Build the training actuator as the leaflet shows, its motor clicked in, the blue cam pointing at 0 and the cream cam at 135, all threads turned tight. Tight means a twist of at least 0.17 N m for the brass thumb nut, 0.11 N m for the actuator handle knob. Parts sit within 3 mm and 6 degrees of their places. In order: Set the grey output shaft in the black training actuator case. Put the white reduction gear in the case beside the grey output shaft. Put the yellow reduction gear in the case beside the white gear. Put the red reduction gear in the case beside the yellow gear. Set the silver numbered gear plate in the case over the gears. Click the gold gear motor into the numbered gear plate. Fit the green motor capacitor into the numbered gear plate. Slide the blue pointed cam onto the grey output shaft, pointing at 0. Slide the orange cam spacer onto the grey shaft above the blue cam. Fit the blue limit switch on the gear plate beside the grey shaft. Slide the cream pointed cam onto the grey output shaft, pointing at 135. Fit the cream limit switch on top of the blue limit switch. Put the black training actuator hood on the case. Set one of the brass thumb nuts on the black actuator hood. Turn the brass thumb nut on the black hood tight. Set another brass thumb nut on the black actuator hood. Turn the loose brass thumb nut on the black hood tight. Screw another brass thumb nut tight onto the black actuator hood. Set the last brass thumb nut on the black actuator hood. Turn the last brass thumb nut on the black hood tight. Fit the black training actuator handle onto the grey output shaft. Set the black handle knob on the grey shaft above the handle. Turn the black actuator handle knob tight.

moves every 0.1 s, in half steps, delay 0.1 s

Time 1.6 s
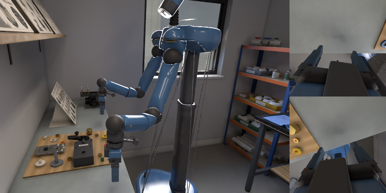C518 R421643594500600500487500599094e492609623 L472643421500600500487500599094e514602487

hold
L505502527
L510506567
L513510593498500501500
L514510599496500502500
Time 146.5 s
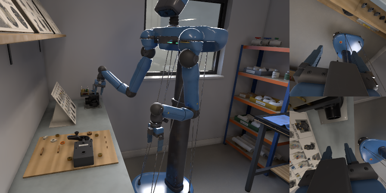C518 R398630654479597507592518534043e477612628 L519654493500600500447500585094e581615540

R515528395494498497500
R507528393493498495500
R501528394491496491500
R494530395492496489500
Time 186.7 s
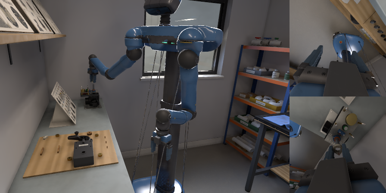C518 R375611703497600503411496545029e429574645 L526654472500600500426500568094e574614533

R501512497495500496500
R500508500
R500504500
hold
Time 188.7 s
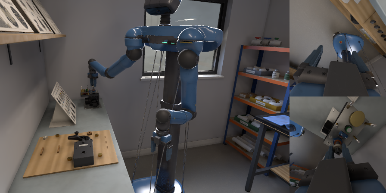C518 R375623703501600500411500545029e429575645 L526654472500600500426500568094e574614533

R500532500
R502524499
R502516499
R500508500
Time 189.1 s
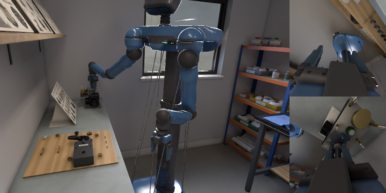C518 R375629703500600500411500545029e429576644 L526654472500600500426500568094e574614533

hold
hold
hold
R500500500500500500510
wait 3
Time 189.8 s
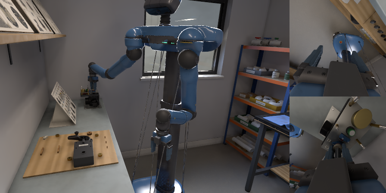C518 R375629703500600500411500545029e429576644 L526654472500600500426500568094e574614533

hold
hold
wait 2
R502486499
R500466500501500502500
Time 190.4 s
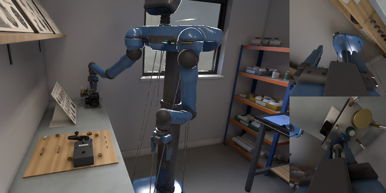C518 R375629703500600500411500545039e429576644 L526654472500600500426500568094e574614533

R497436495509500509500
R496412484516502517509
R496420454517508520500
R496442423516516521500
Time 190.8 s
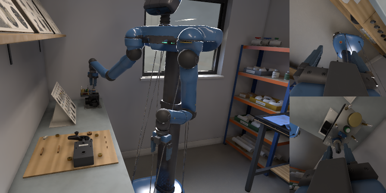C518 R375614701492599509412489546039e432584639 L526654472500600500426500568094e574614533

R494476402511522521500
R494502395507522521500
R495516392500522518500
R495518392495520516500
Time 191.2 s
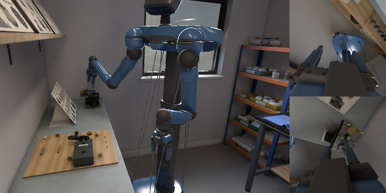C518 R374610679478596519423471557048e438599623 L526654472500600500426500568094e574614533

R497520391494520514500
R496520389491520514500
R495520387488518511500
R493520388487518509500
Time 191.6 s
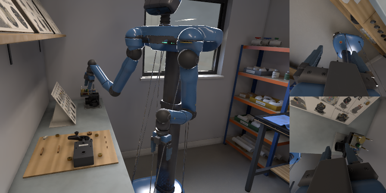C518 R373614655470594518437466570048e445607609 L526654472500600500426500568094e574614533

R492522391486520507500
R490522390482520505500
R486520392481518503500
R484520393483518502500
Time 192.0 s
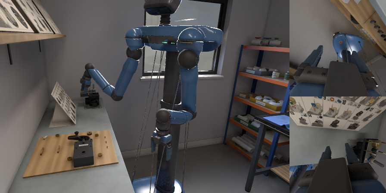C518 R370618631468594512450472582048e450611599 L526654472500600500426500568094e574614533

R482520392484520499500
R479520391482520496500
R477520392481520494500
R475520393483520493500
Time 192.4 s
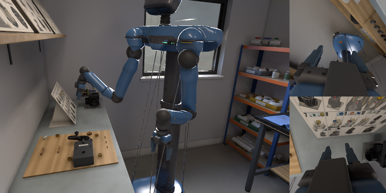C518 R366623607471595505463484591048e449611593 L526654472500600500426500568094e574614533

R475520396486520491500
R471520398487520489500
R468520397488520486500
R467520398491520482500
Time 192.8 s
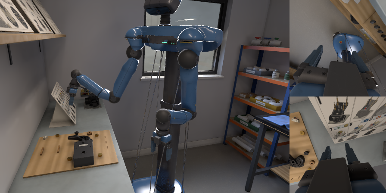C518 R360628583479598500477495597048e441608586 L526654472500600500426500568094e574614533

R466520401496522480500
R464518401498522479500
R462518402499522480500
R462518402501522484500
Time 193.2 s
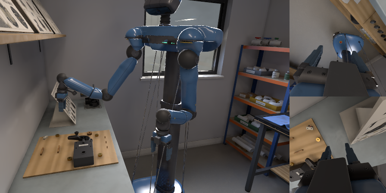C518 R352632561494600499494500600048e427599576 L526654472500600500426500568094e574614533

R462518402501520493500
R460516402499520498500
R459520404498522501500
R460524410499522503500
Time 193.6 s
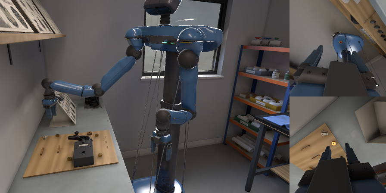C518 R343637539501600500510499599048e417586564 L526654472500600500426500568094e574614533

R473532440499514503500
R488534477
R496524500
hold
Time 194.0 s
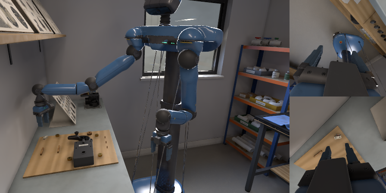C518 R339644528500600501519499598048e412579559 L526654472500600500426500568094e574614533

R499500503
hold
hold
R500508500e500508500 L500508500e500508500
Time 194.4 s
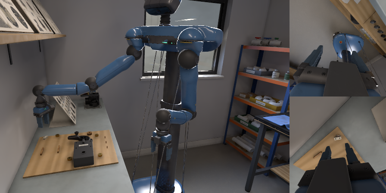C518 R339644529500600500519500598048e413579559 L526654472500600500426500568094e574614533

R500522500e500524500 L500522500e500524500
R501536502e500538500 L500536500e500538500
R500546500e500540500 L500546500e500542500
R500550500e498540501 L500550500e501540502
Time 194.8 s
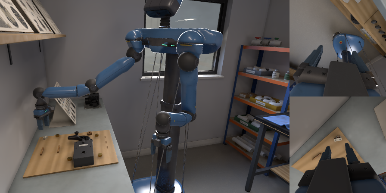C518 R339650529500600500519500598048e412586559 L526660472500600500426500568094e574621533

R500544500e498538501 L500546500e501540502
R500540500e500538500 L500540500e500540500
R500532500e500540500 L500530500e499540498
R500516500e501534502 L500516500e498532496
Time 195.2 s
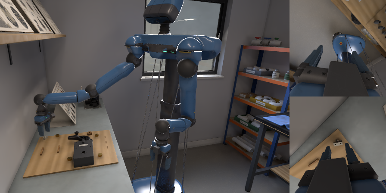C518 R339660529500600500519500598048e412594559 L526670472500600500426500568094e574630533

hold
hold
hold
hold
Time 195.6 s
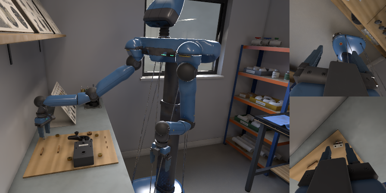C518 R339661529500600500519500598048e413596559 L526671472500600500426500568094e574632533

R501514502500498500500
R501526502500496500500
R501530502
R498524501
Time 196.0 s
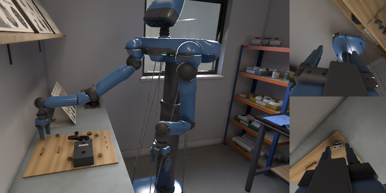C518 R339665529500600500517500599048e412596559 L526671472500600500426500568094e574632533

R500514500
hold
hold
R500500500500500500460
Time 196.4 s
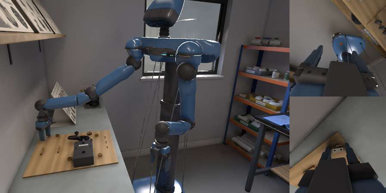C518 R339668529500600500517500599048e412595559 L526671472500600500426500568094e574632533

R500500500500500500460
R500498500500500500460
R500500500500500500460
hold
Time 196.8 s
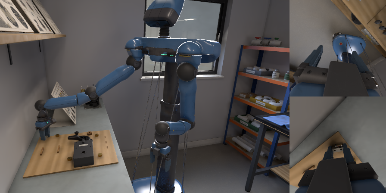C518 R339668529500600500517500599033e412595559 L526671472500600500426500568094e574632533

hold
R501500502
hold
hold
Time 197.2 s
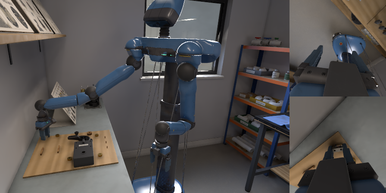C518 R339668529500600500517500599033e412595559 L526671472500600500426500568094e574632533

hold
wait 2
R500492500
R503482501
R514466504
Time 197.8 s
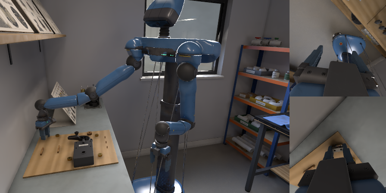C518 R339666529500600500517500599033e412596560 L526671472500600500426500568094e574632533

R530454509499500503500
R543452513497500504500
R560456520497500504500
R571460524498500505500
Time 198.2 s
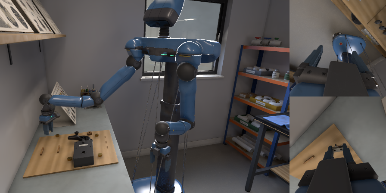C518 R348656532496600498517502599033e423609564 L526671472500600500426500568094e574632533

R577462525498500505500
R574464524497500504500
R546480514
R515494503500500500500
